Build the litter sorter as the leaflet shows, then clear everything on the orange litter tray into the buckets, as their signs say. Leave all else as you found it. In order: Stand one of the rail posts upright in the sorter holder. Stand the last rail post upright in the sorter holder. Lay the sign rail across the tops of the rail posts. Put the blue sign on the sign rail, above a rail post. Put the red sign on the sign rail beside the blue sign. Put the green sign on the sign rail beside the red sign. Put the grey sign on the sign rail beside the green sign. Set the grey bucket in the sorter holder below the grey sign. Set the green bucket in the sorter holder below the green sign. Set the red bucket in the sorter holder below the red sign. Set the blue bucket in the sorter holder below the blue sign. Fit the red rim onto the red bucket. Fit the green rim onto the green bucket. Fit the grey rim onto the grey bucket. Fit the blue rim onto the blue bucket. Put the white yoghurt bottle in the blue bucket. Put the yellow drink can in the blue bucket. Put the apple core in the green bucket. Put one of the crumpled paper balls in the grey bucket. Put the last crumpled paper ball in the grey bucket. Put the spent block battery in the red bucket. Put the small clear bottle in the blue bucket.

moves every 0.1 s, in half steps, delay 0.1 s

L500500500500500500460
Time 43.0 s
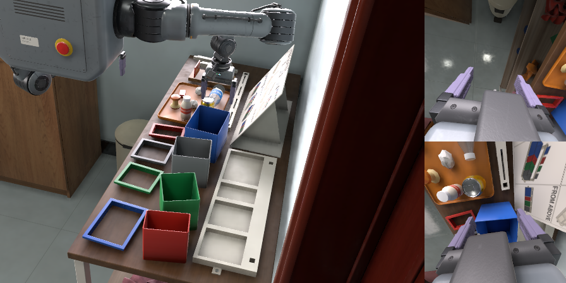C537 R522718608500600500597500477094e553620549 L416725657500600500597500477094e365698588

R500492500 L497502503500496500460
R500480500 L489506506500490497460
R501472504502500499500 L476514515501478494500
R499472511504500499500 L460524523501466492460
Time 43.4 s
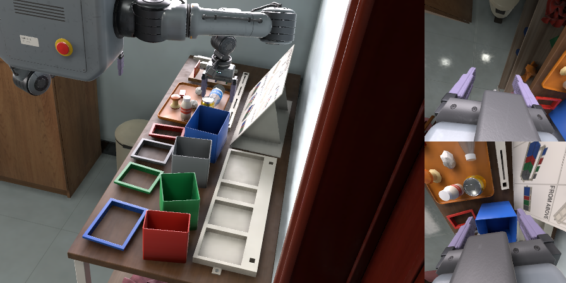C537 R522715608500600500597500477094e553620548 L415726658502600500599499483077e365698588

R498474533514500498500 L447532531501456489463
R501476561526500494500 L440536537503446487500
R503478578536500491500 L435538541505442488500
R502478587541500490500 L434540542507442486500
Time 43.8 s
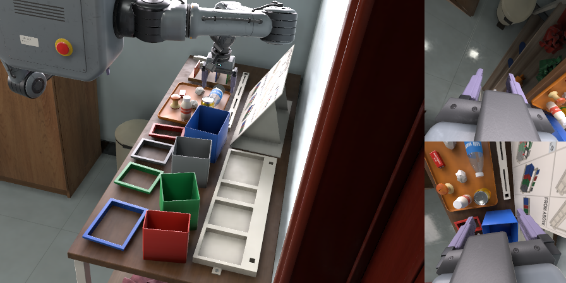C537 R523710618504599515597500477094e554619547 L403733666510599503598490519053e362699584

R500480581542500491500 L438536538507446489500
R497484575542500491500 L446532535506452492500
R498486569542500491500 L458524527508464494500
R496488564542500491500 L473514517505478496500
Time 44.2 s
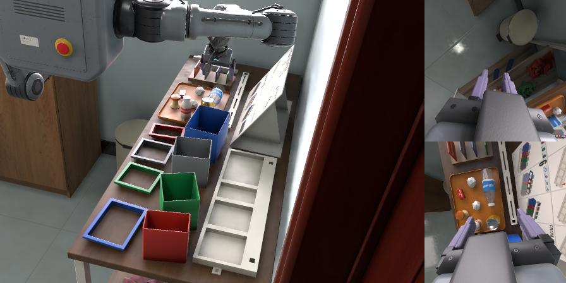C537 R522706635510589544597500477094e554620545 L389741674515598513582481554033e361700581

R495488556542500491500 L488508507502488499500
R492488553544500490500e500512487
R491490549544500490500e501512494
R491488546542500491500 L500500500
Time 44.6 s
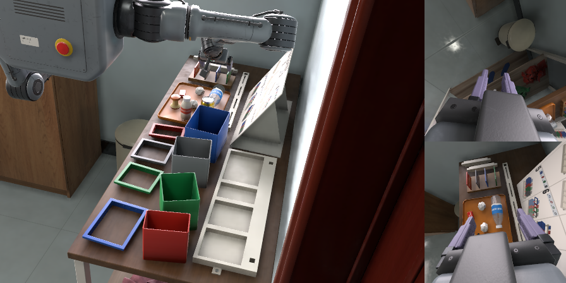C537 R521703648516570570597500477094e554623543 L387742676515598515577479560033e361700580

R491488539542500491500
R487486534544498490500e492548522
R478484524542500488500e487562531
R469480510542500488500e482570538
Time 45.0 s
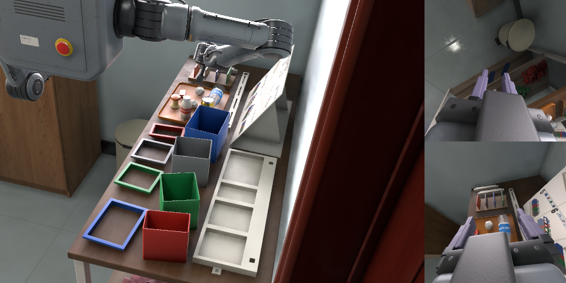C537 R518700656520544588598500478094e553629546 L387742676515598515577479560033e361700580

R458474493541500490500
R447470471536500491500
R442468455529502494500e473572515
R441472445520502496500e473574486
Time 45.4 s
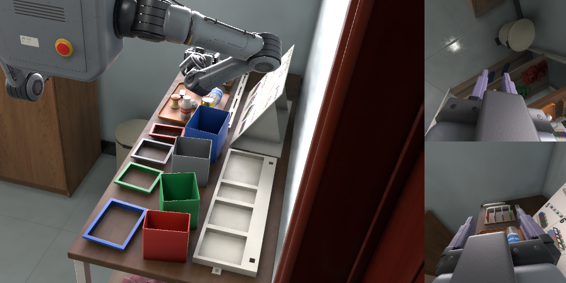C537 R508694653521518596598500478094e549643553 L387742676515598515577479560033e361701580

R444474442515500496500e471570475
R448476447513500497500e473566465
R457478455512502498500e471564456 L500500500
R468482464509502498500e475550458
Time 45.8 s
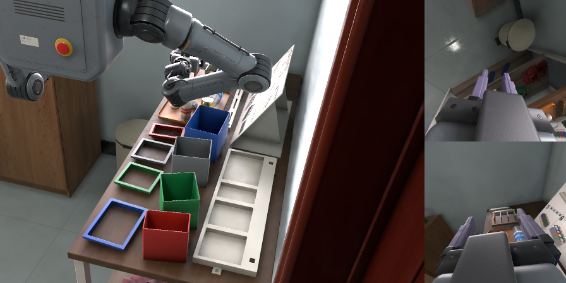C537 R496688642522507597597501478094e543657548 L387742676515598515577479560033e361700580

R481488477506500498500e483530470
R492494491
hold
R498500501
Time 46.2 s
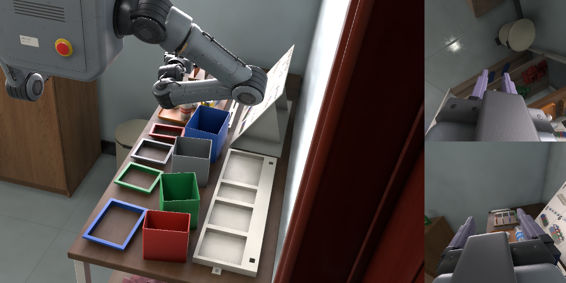C537 R493686637523504597597500477094e540664542 L387742675515598515577479560033e361701580

hold
R499500498 L500498500
R500490500e499490498 L500490500e500488497
R500476500e499476498 L500476500e500474497
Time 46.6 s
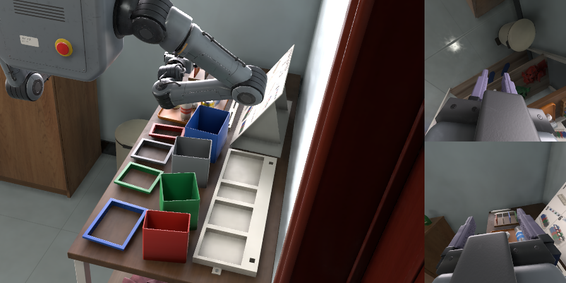C537 R492686637523504597597500477094e540665542 L387742676515598515577479560033e361701580

R500464500e500464500 L500464500e502464499
R500456500e501460502 L500454500e498460501
R501448502e503456500 L500448500e497460503
R500454500e502458499 L501454502e498460501
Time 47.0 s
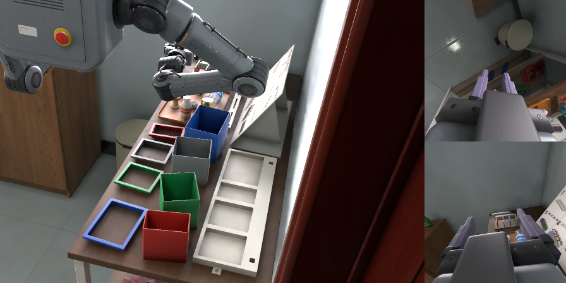C537 R492677637523504597597500477094e540657542 L387733675515598515577479560033e361694580

R500460500e500460500 L500460500e500460500
R500462500e500462500 L500462500e500460500
R500460500e500462500 L500460500e500460500
R500460500e500462500 L500460500e500460500
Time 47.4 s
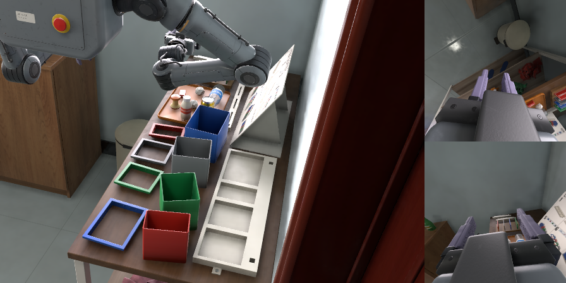C537 R492668638523504597597500477094e540648542 L387723676515598515577479560033e361685580

R500462500e500460500 L500462500e499460498
R500462500e500460500 L500462500e500460500
R500462500e498462501 L500462500e500460500
R500462500e500462500 L500462500e500460500
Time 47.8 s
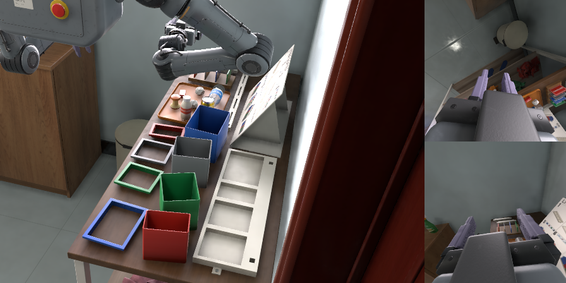C537 R492659638522504597597500477094e540639542 L387715676515598515577479560033e361676580

R500464500e500462500 L500464500e502460499
R500472500e497464500 L500472500e503460497
R500486500e497478500 L500486500e503474497
Le502492499
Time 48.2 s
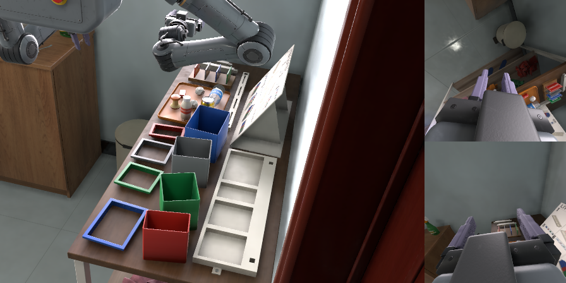C537 R492652638523504597597500477094e540631542 L387708676515598515577479560033e361667580

hold
hold
hold
hold
Re497506490
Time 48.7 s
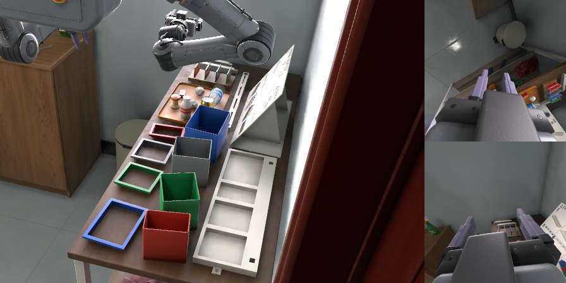C537 R492652638522504597597500477094e540630542 L387708676515598515577479560033e361666580

Re491514471
Re487518456
Re484518453
Re482520453
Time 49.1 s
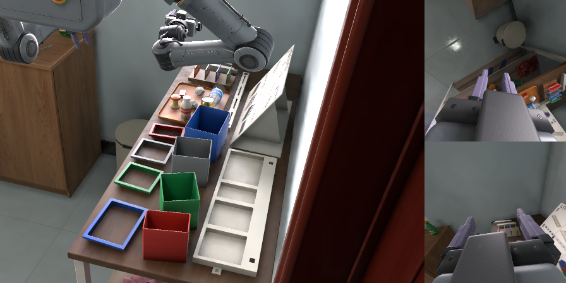C537 R492652638523504597597500477094e538633536 L387708676515598515577479560033e361666580

Re479520453
Re476520452
Re472522453
Re469522453
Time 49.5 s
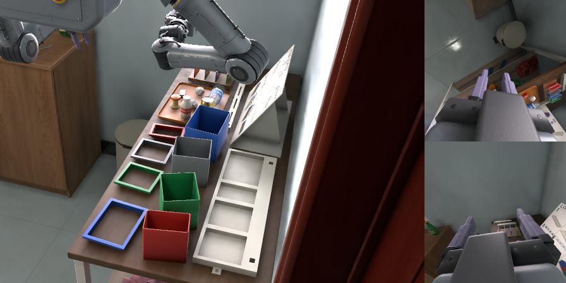C537 R492652638523504597597500477094e533637526 L387708676515598515577479560033e361666580

Re465522451
Re458524449
Re453524450
Re446524451
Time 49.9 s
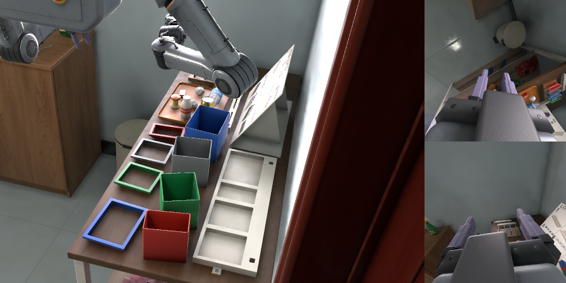C537 R492652638523504597597500477094e525643515 L387708676515598515577479560033e361666580

Re442524452
Re436524454
Re429524458
Re423524460
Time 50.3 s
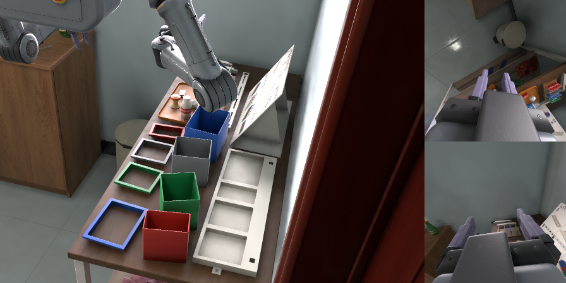C537 R492652638523504597597500477094e512648504 L387708676515598515577479560033e361666580

Re417522465
Re413520471
Re411516478
Re437510487
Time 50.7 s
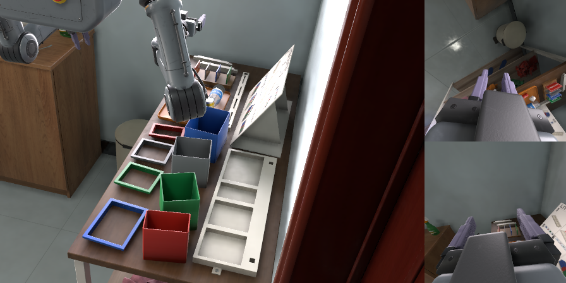C537 R492652638523504597597500477094e494653496 L387708676515598515577479560033e361666580

hold
hold
hold
R500500500 B501501497
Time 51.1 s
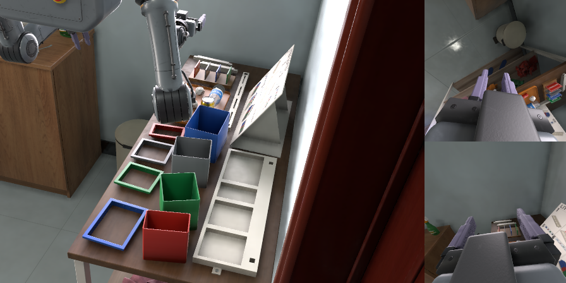C537 R492652638522504597597500477094e486654495 L387708676515598515577479560033e361666580

B502502491
B504504484
B505505478
B507507472
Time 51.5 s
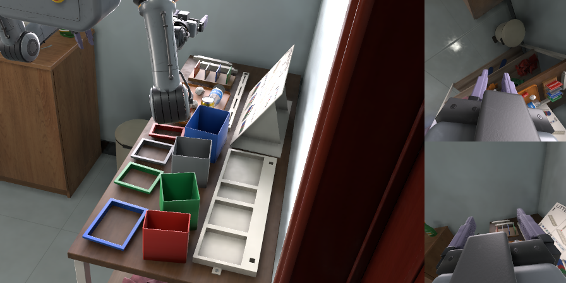C537 R495652636526504597597500474094e484654494 L391708678515598515579479557033e361666582

B508509465
B510510459
B511511453
B513512448
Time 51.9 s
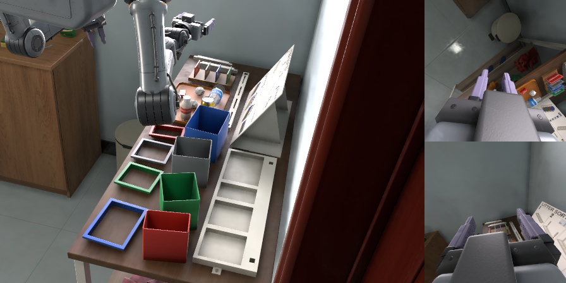C537 R502652630537504593593500463094e476654490 L403708683517598513585479548033e363666591

B514513443
B515515438
B516516433
B517516430
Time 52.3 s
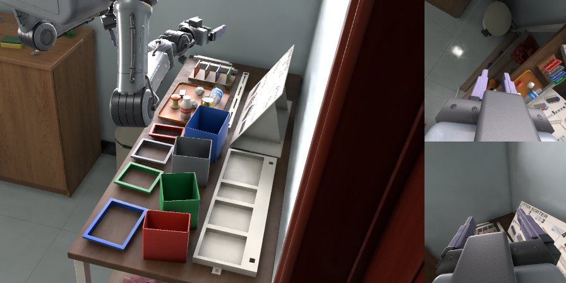C537 R512652619553504585585500447094e462654486 L425708689519598510593479532033e368666605

B518517427
B519518424
B520518421
B521518419
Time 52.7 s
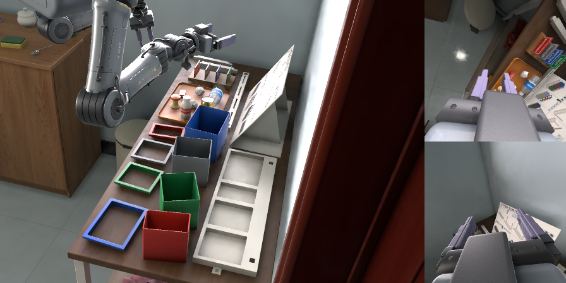C537 R522652603571504571571500429094e443654485 L453708691520598505597479510033e378666622

B521519418
B520519418
B520519417
B521519417
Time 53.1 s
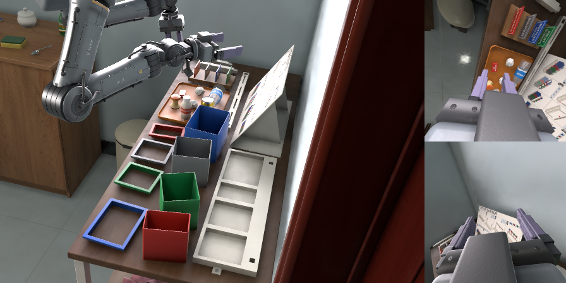C537 R528652583586504550550500414094e423654489 L484708686521598500597479485033e394666638

B521519418
B520518420
B519518422
B519517425
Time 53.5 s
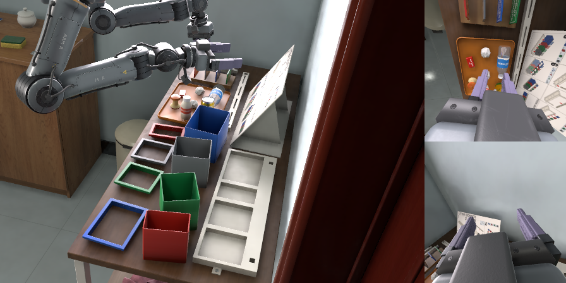C537 R529652562596504527527500404094e403654497 L512708673520598495590479461033e413666649

B518517428
B517516431
B516515434
B515514439
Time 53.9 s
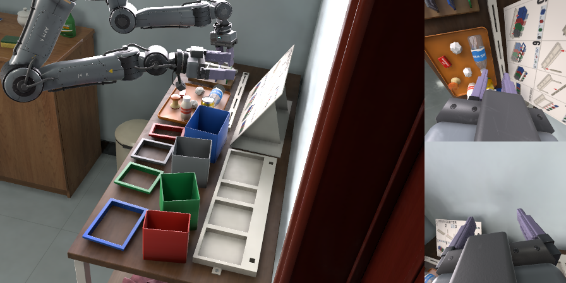C537 R526652545600504506506500400094e388654509 L533708657519598490579479442033e432666655

B514513444
B512512449
B511511454
B509510460
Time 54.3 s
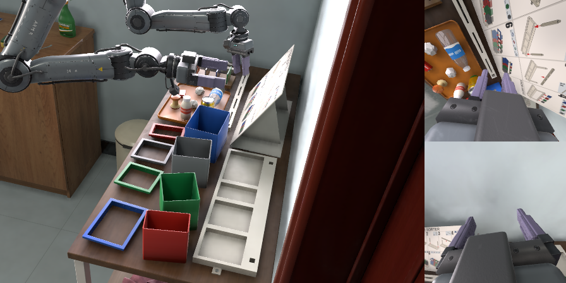C537 R520652532599504489489500401094e379654520 L547708641517598487568479430033e447666656

B508508467
B506506473
B505505480
B503504486
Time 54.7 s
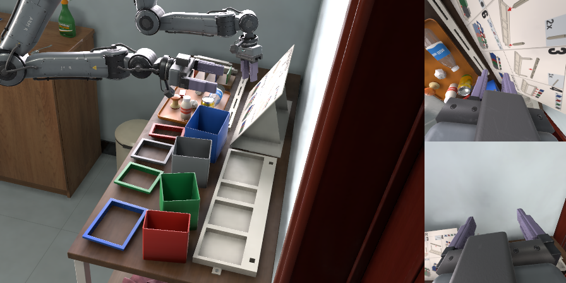C537 R516652525598504479479500402094e374654528 L553708631516598486561479424033e456666655

B502502493
hold
hold
hold
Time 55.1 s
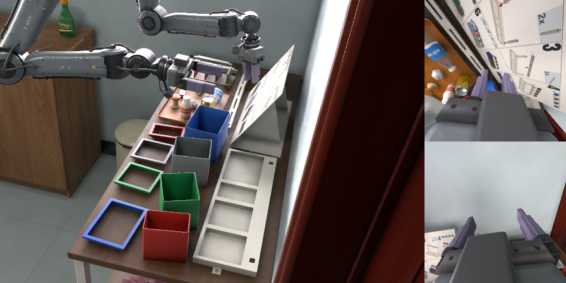C537 R516652523597504477477500403094e373654530 L554708629515598485560479423033e459666655

hold
L499498511498494501500
L499500527498488504500
L499506555496476508500
L501514580492464512500
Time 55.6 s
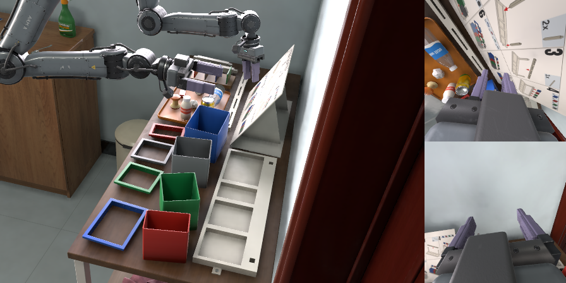C537 R516652523597504477477500403094e373654530 L554708631515598485563479425033e458666655

L499522599489454515500
L497528609487448516500
L494532614486446514500
L492530616485446513500
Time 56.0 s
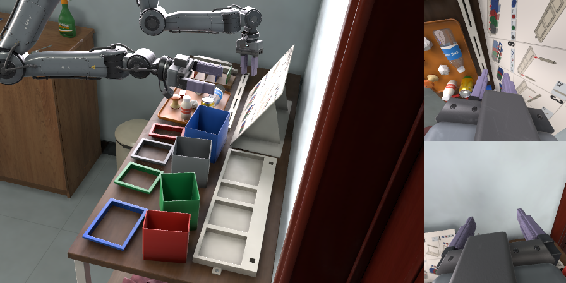C537 R516652524597504477477500403094e373654530 L554712652510598481586482452033e460666654

L487530615483446511500
L482528613482446510500
L474528613481446508500
L471528612481448505500
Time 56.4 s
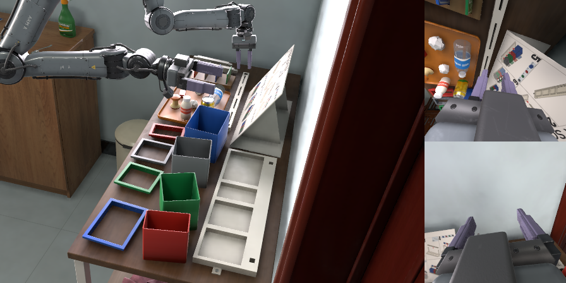C537 R516652524597504477477500403094e373654530 L551719678511595471599487494033e466664652

L467528611481448503500
L461526610480448501500
L459524610480448498500
L459524610482448497500
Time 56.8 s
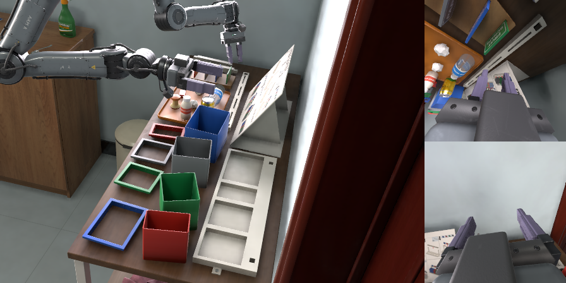C537 R516652523597504477477500403094e373654530 L543725702522590462593492535033e476661655

L456524607482448494500
L453524606482448491500
L450524609484448490500
L449524607485450489500
